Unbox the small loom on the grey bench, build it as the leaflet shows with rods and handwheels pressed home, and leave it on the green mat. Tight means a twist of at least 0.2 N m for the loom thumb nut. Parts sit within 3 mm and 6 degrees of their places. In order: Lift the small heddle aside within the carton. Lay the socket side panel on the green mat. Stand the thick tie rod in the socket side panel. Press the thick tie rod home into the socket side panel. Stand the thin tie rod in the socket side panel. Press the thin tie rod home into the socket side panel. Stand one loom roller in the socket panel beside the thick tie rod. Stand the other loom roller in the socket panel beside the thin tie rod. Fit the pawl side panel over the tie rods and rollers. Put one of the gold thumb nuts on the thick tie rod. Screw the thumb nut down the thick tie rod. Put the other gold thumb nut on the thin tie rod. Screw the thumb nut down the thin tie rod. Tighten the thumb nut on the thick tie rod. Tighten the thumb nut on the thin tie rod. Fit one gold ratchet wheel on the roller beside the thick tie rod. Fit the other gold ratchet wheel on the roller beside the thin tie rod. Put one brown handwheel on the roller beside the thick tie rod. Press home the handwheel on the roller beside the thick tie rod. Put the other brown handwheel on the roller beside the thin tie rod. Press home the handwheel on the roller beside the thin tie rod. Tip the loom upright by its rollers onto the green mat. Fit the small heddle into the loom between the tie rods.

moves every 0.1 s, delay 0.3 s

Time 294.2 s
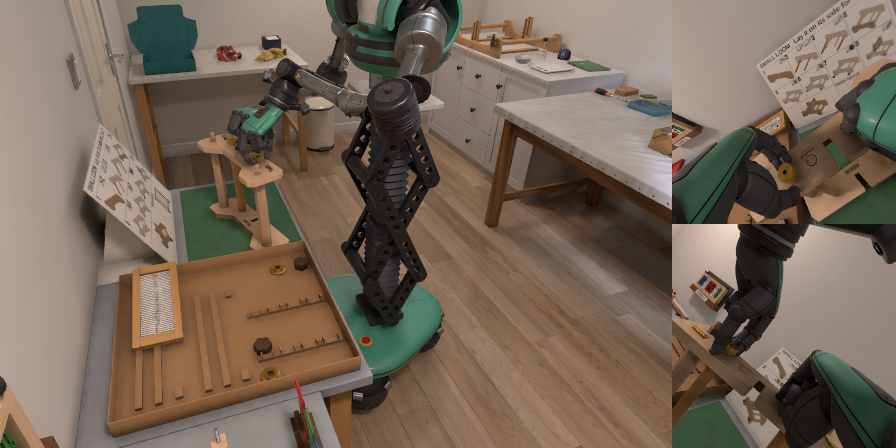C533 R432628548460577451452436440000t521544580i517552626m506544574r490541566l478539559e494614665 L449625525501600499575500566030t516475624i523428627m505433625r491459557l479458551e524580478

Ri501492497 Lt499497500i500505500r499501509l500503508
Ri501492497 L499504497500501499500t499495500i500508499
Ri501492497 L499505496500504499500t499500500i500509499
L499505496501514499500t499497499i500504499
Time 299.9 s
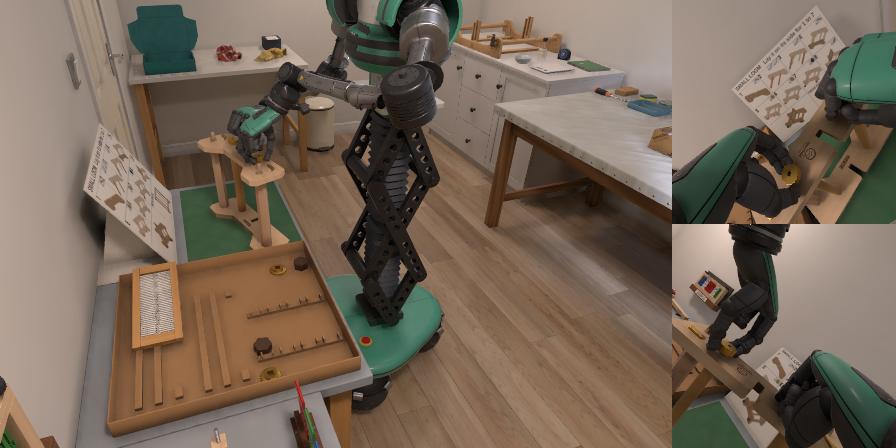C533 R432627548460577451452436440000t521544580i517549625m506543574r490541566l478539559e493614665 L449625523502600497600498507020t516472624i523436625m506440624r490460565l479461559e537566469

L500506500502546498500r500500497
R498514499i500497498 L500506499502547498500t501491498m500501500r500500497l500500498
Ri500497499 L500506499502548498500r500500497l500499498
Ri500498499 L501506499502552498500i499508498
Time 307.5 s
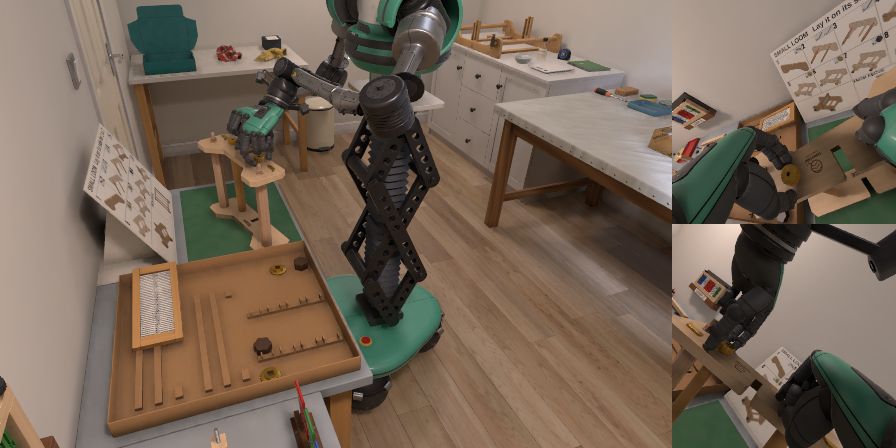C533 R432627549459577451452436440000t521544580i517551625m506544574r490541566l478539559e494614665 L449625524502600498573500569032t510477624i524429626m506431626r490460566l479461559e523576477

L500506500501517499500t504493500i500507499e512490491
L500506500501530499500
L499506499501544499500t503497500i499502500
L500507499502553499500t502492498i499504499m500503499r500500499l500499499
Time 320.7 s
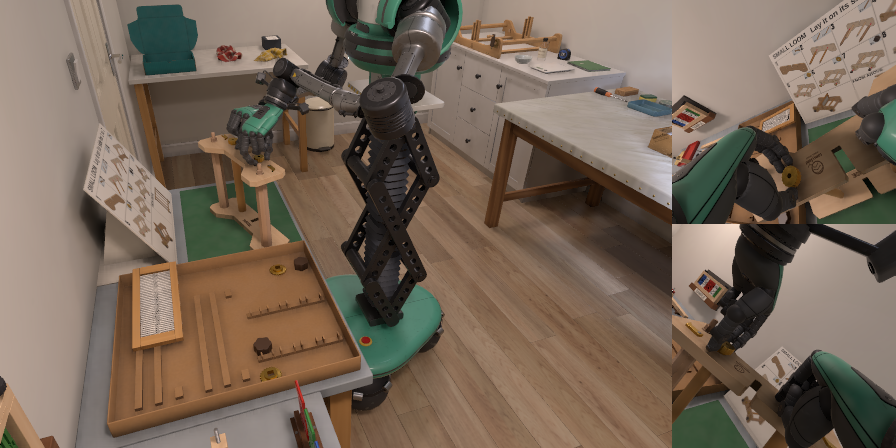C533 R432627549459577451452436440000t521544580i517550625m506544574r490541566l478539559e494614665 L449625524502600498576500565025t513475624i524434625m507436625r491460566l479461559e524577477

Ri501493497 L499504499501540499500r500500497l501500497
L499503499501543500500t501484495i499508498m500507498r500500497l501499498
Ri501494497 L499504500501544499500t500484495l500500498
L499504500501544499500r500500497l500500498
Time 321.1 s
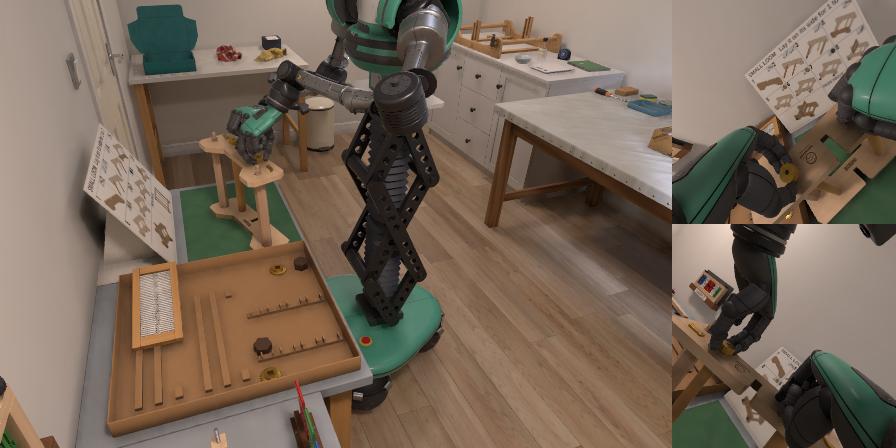C533 R432627549459577451452436440000t521544580i517550625m506544574r490541566l478539559e493614665 L449625523502600498595499531018t516469623i523433624m505439623r490460562l479461556e533572472

L499503500502533499500t500482494i500509498l500500498
L498503500502517500500
Lr500499498l500499498
Ri501495498
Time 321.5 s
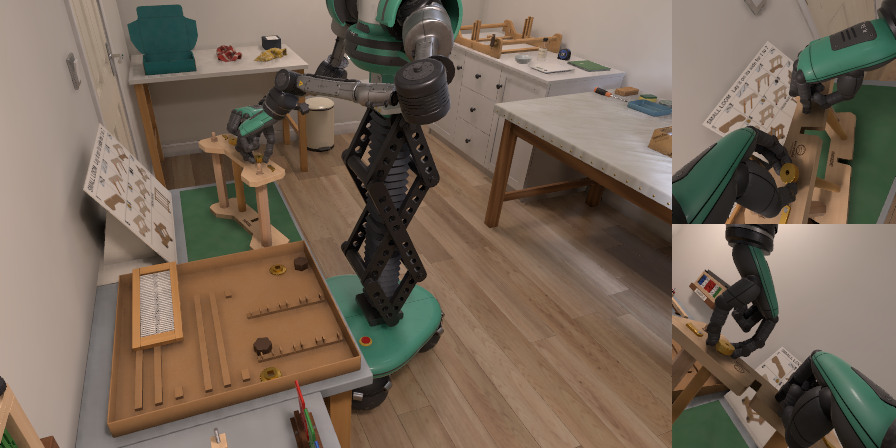C533 R432627549459577451452436440000t521544580i517550625m506544574r490541566l478539559e494614665 L449625523501600497597498476018t515470623i523434624m506440623r490460559l479460553e539566469

Ri501495498 L499501499500500500500
Lr499499499l500499499
hold
hold
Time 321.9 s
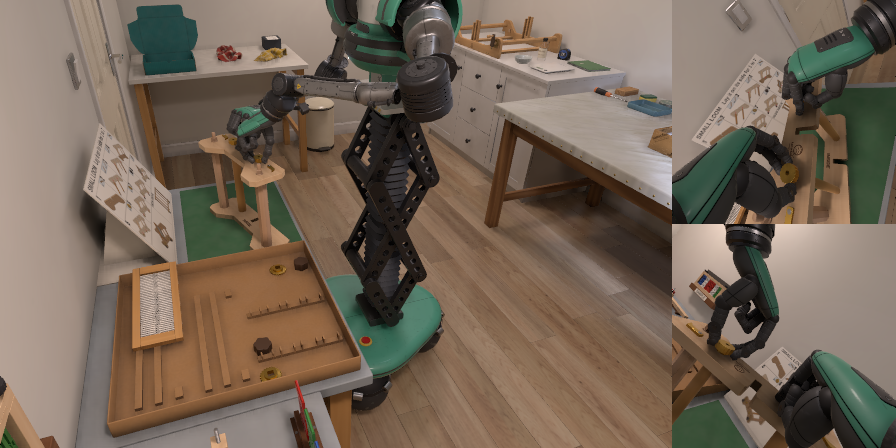C533 R432627549459577451452436440000t521544580i517550625m506544574r490541566l478539559e494614665 L448625523501600498596499472018t514470623i524435624m506440623r491459557l479459552e540565468

Ri501495498 Lr500498499
L499501499
hold
Ri501496498
hold
Lt501488497i499505499m500503499
Lt500497500i500501500m500501500
Lt500501500i500499500m500499500
L498501499t500501500i500499500m500499500
Lt500502500i500498500m500498500
Lt500502500i500497500m500497500
Lt500503500i500496500m500497500
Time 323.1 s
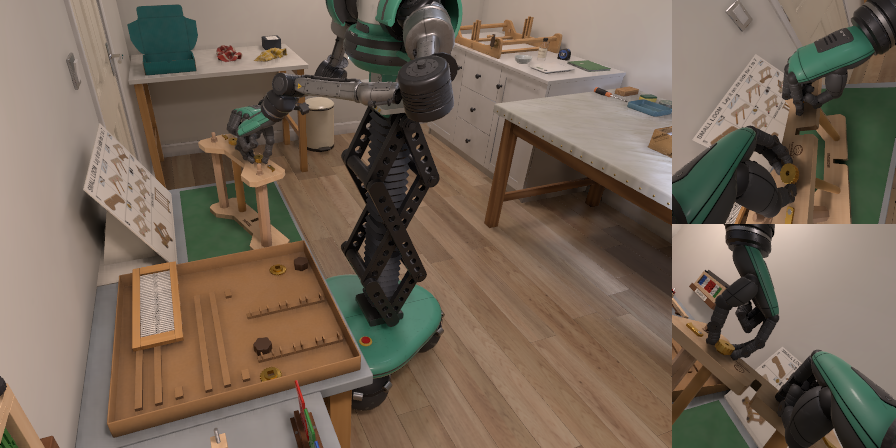C533 R432627549460577451452436440000t521544580i517550625m506544574r490541566l478539559e494614665 L448625523501600498596499471021t513472624i524433624m506438624r490457556l478459551e540565468

Lt500503499i500496500
Ri500496498
hold
Lt501500500
hold
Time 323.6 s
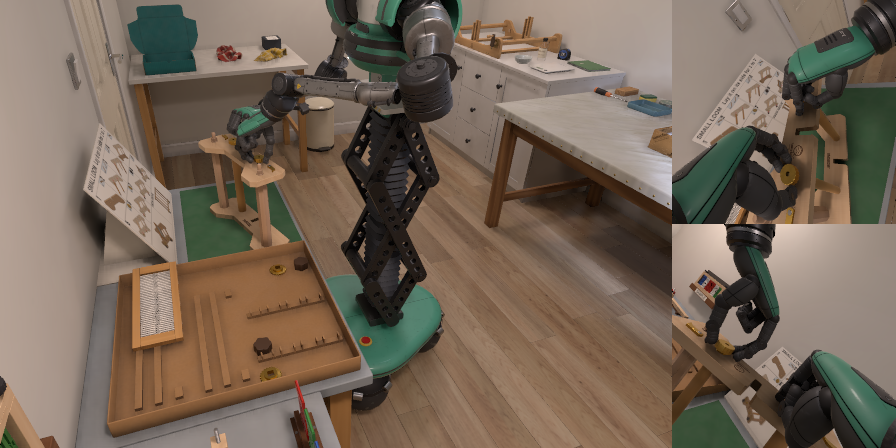C533 R432627549460577451452436440000t521544580i517551625m506544574r490541566l478539559e494614665 L448625523501600498596499471027t513475623i524429624m506435624r490457556l478459551e540565468

hold
R500506498 L499494499500500499500
R500497498i501496498 L500486500
R499488498 L499477500500500499500t500501501i500500501m500497501r500502502l500501501
R499480499i500499499 L499473500i500501501m500496501r500501504l500501503
R500478500i499500500 L500475500t501501501m500496501r500503504l501502506
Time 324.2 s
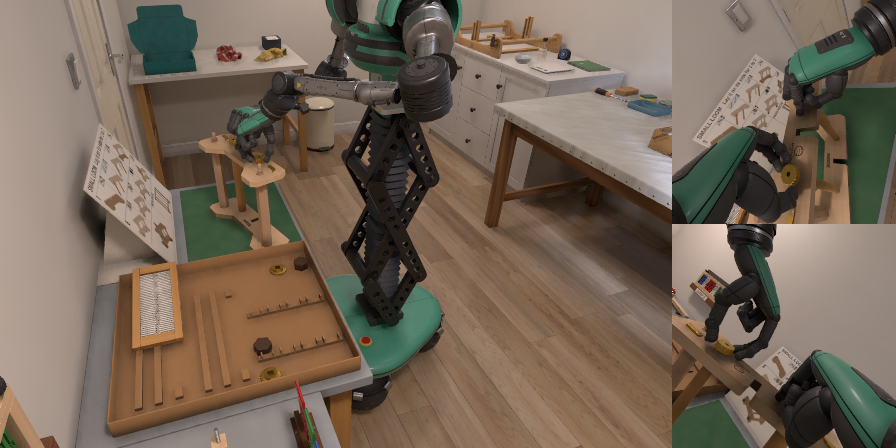C533 R432627548460578452451438439000t521544580i517548624m506544574r490541566l478539559e493613665 L448623523501600498596498471028t514475623i524428624m506435624r490457556l478459551e540564468

R501482501i500501500 L501481500t501501501m501497501r500501506l500500504
R501490500 L500490500l500500502
Lr500500504l500500502
hold
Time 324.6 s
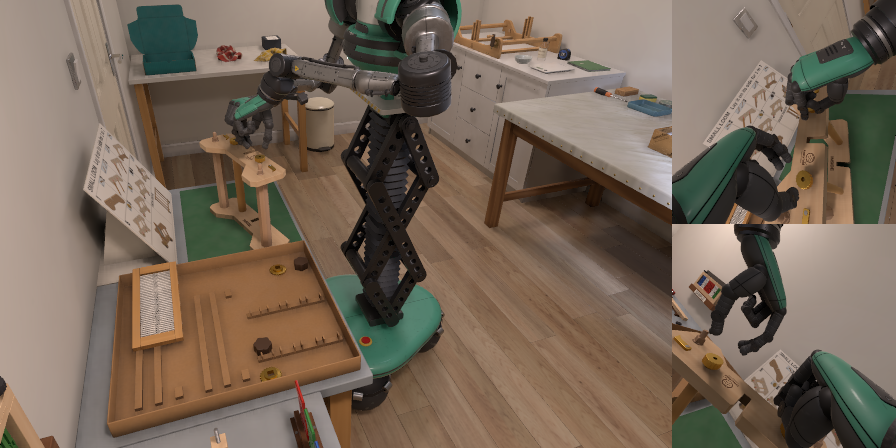C533 R432619548461579452451438438000t521544580i518545624m506543574r490541566l478539559e489612665 L448613523502600498596498471032t514476624i524429625m506431625r490460561l478460556e540562468

Ri499504501 Lr500500502
Ll501500502
Ri500502501
L502500501
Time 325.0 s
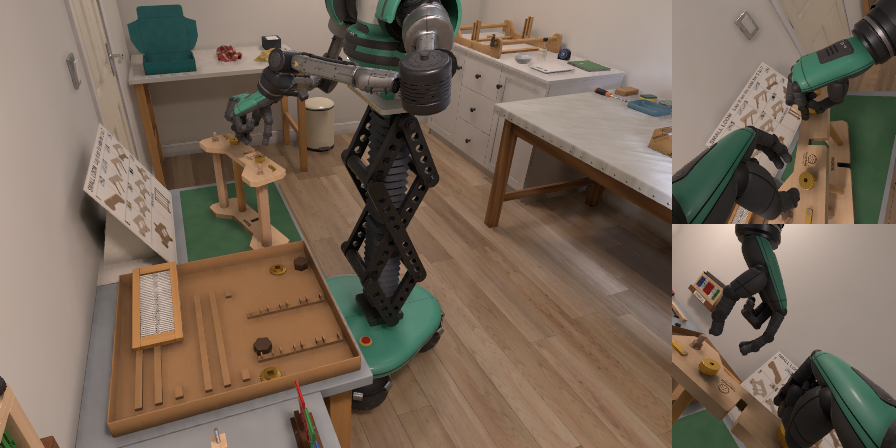C533 R432618548461579452451438438000t521544580i518545624m506544574r490541566l478539559e489612665 L448612523502600498596498471033t515477625i524429625m507430626r490460565l478460558e540561468

hold
Ri499501500
hold
hold
R500494501
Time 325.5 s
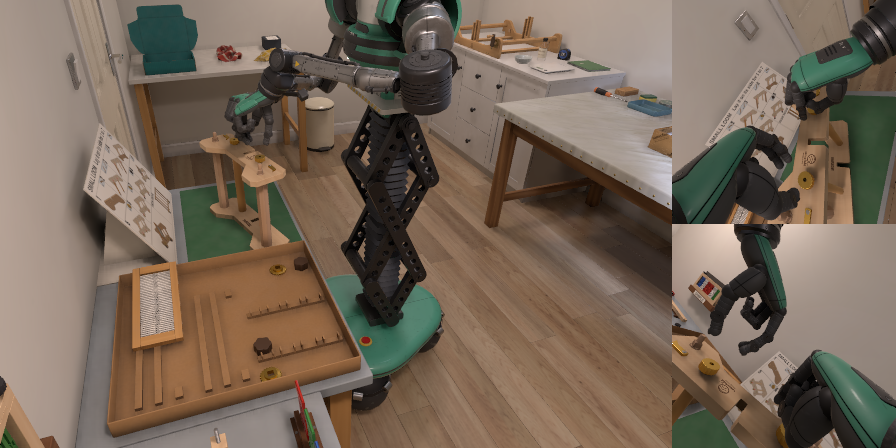C533 R432618548461579452451438438000t521544580i517546624m506544574r490541566l478539559e489612665 L448612524502600498596498472033t515477625i524429625m507430626r490460566l479460559e540561468

R500489501i500502501
R500487500
R500489500
R500493500
hold
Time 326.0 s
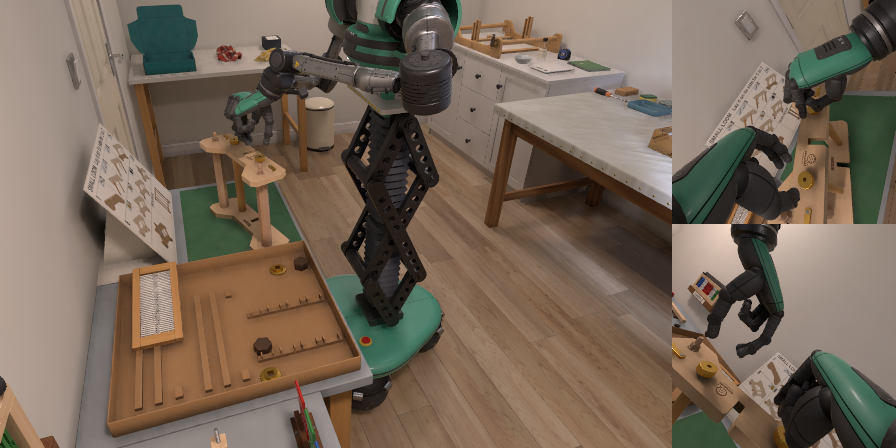C533 R432616548461579452451438439000t521544580i518546624m506544574r490541566l478539559e487611665 L448612524502600498596498472033t515477625i524429625m507430626r490460566l479460559e540561467

hold
hold
Rt500500502i499503501m500500501
Rt499498518i499518504m499501512
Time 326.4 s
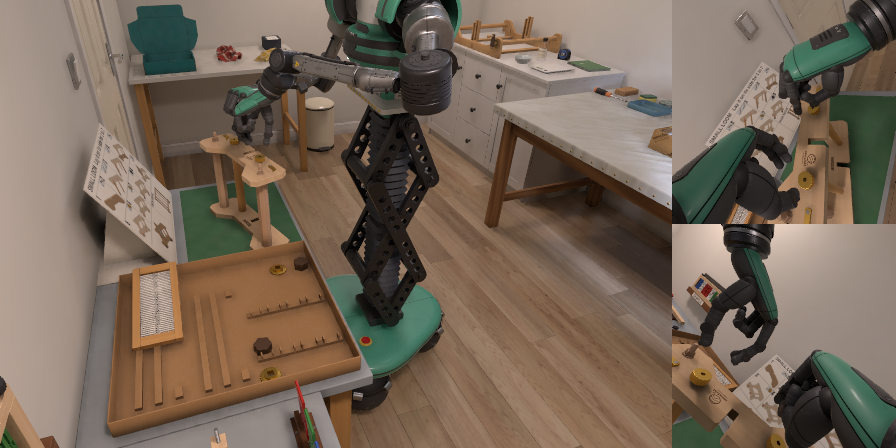C533 R432613548461579452451438438000t521544580i518547624m506544574r490541566l478539559e487611665 L448612524502600498596498472033t515477625i524429625m507430626r490460566l479460559e540561467

Rt497481538i501532504m498513533
Rt495458539i503545500m499544546l501500500
Rt496449522i505537497m501557535
Rt498466506i506529495m502540515
Rt499483499m501524502
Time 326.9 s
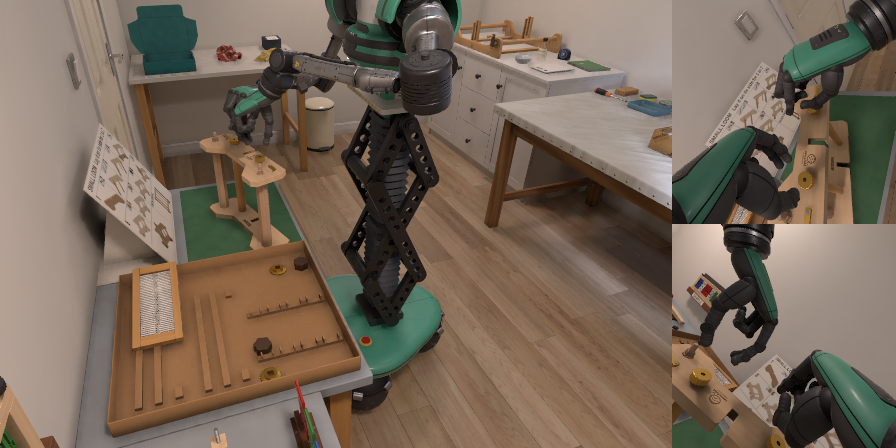C533 R432613548461579452451438438027t518526618i518577629m504558611r490541566l478539559e487611665 L448613524502600498596498472033t515477625i524429625m507430626r490460566l479460559e540561468

Rt499493498
R500500500t500496499m500506499
hold
Rt500499500
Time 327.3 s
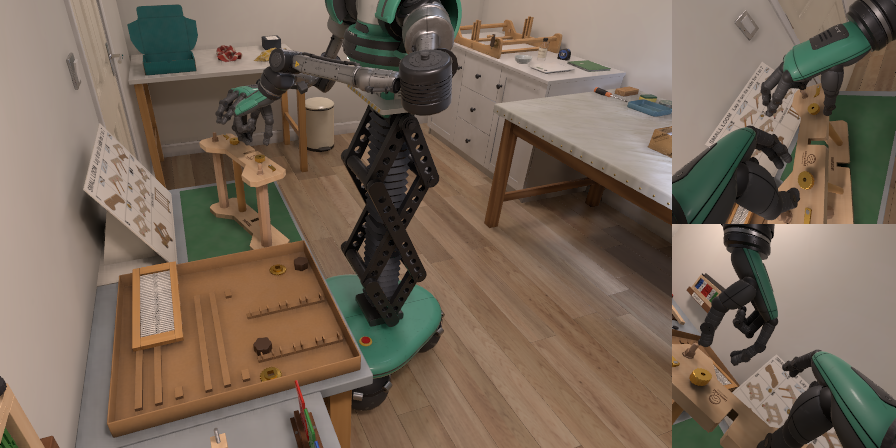C533 R432613548461579452451438438096t515490624i524604625m506605626r490541566l478539559e487611665 L448612524502600498596498472033t515477625i524429625m507430626r490460566l479460559e540561468

Lt501500500i500499500
Lt515494500i501489501m500494501r500500501
Lt540476493i502467497m500479504r499500517l500501506
Lt549456477i502447486m499448498r496474548l497494528
Lt535442462i502445474m498436484r493422546l487461544
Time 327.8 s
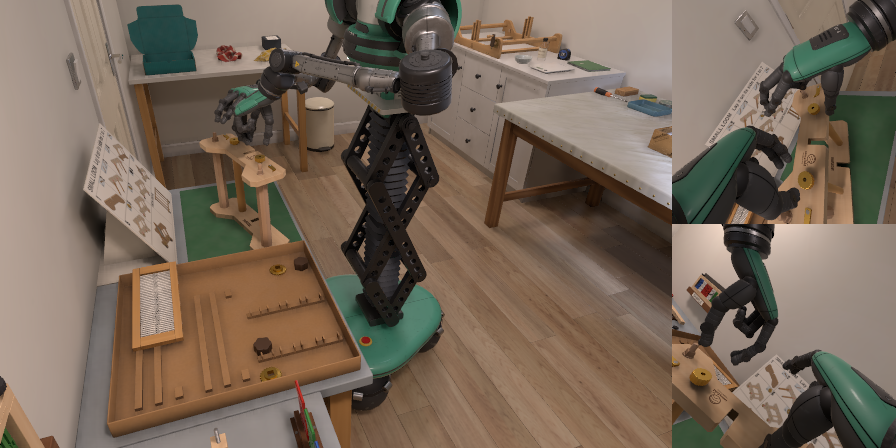C533 R432613548461579452451438438096t515488623i524604625m506606625r490541566l478539559e487611665 L448613524502600498596498472034t519476625i524426626m507428626r490460566l479460559e540561468

Lt501441456i501466478m498450479r494403513l478425523
Lt491464471i500484486r496426482l484430498
Lt488484489i500495496m499490491r500478488l496458482
Lt498501502i497505506m499502501r500497498l502491493
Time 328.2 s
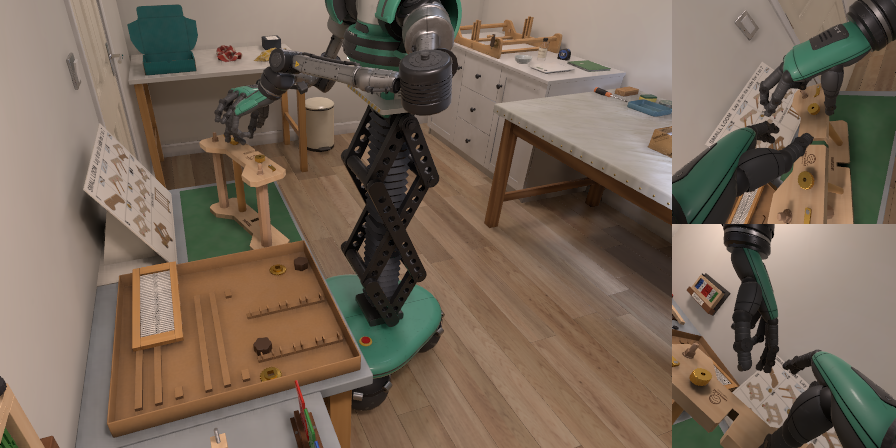C533 R432613548461579452451438438096t515488623i524604625m506606625r490541566l478539559e487611665 L448613524502600498596498472037t571414587i527364604m505361615r483388619l463422606e540561467

Lt495512509i491536525m499543518r501526514l502503502
Lt488526512i490568527m500589502r504568510l506539515
Lt477538507i494574516m502591464r506590475l514571495
Lt468544495i500555501m503554453r505564450l515566468
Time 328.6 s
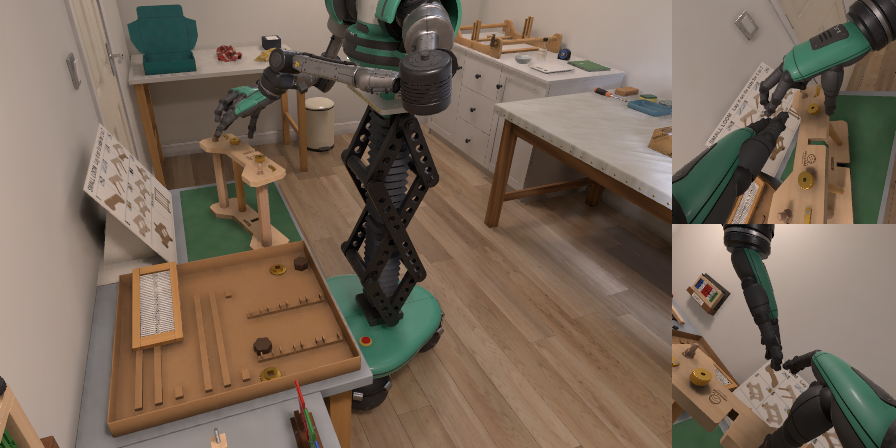C533 R432613548461579452451438438096t515488623i524604625m506606625r490541566l478539559e487611665 L448612524502600498596498471019t559402580i522371611m504366617r483369610l461384591e540561467

Lt476531493m502515471r503525458l504536458
L500499500t488516497i501510498m500503491l505507475
Lt495504499i500506498m500500494r501501493l503500491
Rt500503501i500499500m500497500 L499499500t499502499
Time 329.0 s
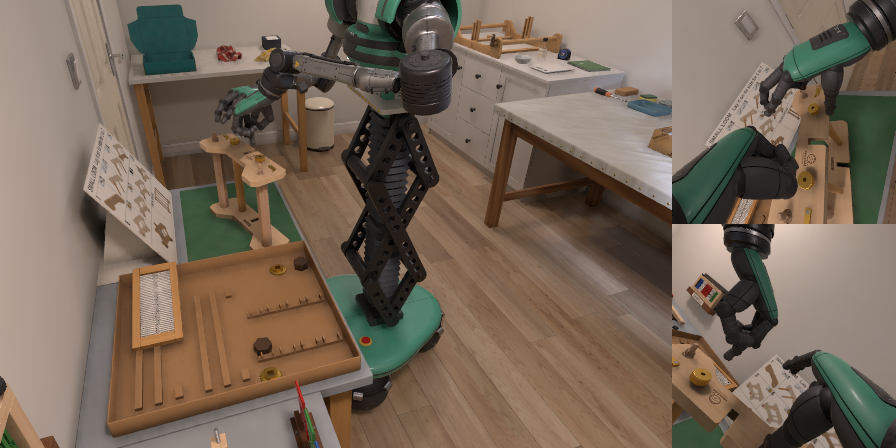C533 R432613548461579452451438438096t515488623i524604625m506606625r490541566l478539559e487611665 L448613524502600498596498472000t527450583i517446626m506457581r490459573l475461569e540561467

R499500501502497500500t500505502i500497501m500497501 L494500497502503502500t498502499r500500497
R498500502505493499500t500514503i500493502m500492501r500500497l501501498 L488500493504506504500
R496500503508489498500t500503501i500499500m500496500r500499500l501501500 L482500489506510505500l500500499
R496500504510486498500t500506501m500498500 L478499488508512507500
